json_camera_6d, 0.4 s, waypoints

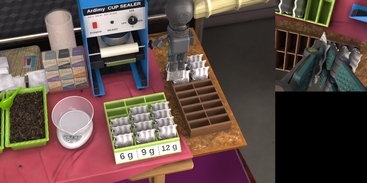R 130 -91 1537, 2 66 75, -17 -74 65, 8. Base. Camera 1274, -2 -67 -74
{"arm": {"position": [0.130, -0.091, 1.537], "rotation": [-0.985, 0.142, -0.100, -0.173, -0.738, 0.652], "gripper": 0.008}, "base": [0.000, 0.000, 0.000]}

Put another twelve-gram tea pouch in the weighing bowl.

{"arm": {"position": [-0.012, -0.052, 1.506], "rotation": [-0.997, 0.062, -0.039, -0.073, -0.748, 0.660], "gripper": 0.006}, "base": [0.000, 0.000, 0.001]}
